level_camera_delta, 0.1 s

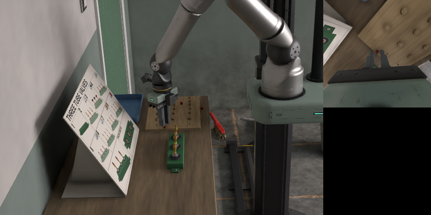R -39 858 1724, 0 100 0, 66 0 75, 16. Base. Camera 893, -2 42 91, 100 6 0

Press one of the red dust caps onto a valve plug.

R500511500500500500500 B500500500
